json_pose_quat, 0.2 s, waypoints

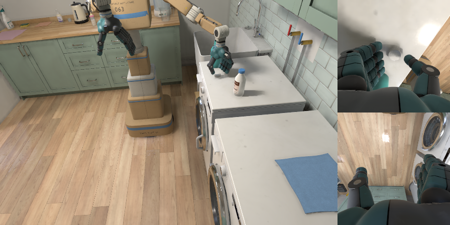R 681 9 1205, 1 0 -100, 0 100 0, 156, tips 0 -96 181, 43 93 184, 14 93 184, -14 93 184, -43 93 184. L 490 634 904, -1 -1 -100, 36 -93 0, 61, tips 0 45 181, 43 -42 184, 14 -42 184, -14 -42 184, -43 -42 184. Camera 1801 325 1683, -75 -5 -66, 2 100 -10
{"right": {"position": [0.681, 0.009, 1.205], "rotation": [0.003, 0.001, 1.000, -0.001], "gripper": 0.156, "thumb": [0.000, -0.096, 0.181], "index": [0.043, 0.093, 0.184], "middle": [0.014, 0.093, 0.184], "ring": [-0.014, 0.093, 0.184], "little": [-0.043, 0.093, 0.184]}, "left": {"position": [0.490, 0.634, 0.904], "rotation": [0.003, 0.983, 0.184, -0.007], "gripper": 0.061, "thumb": [0.000, 0.045, 0.181], "index": [0.043, -0.042, 0.184], "middle": [0.014, -0.042, 0.184], "ring": [-0.014, -0.042, 0.184], "little": [-0.043, -0.042, 0.184]}}

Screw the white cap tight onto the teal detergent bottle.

{"left": {"position": [0.491, 0.633, 0.879], "rotation": [0.000, 0.983, 0.183, -0.006], "gripper": 0.060}}
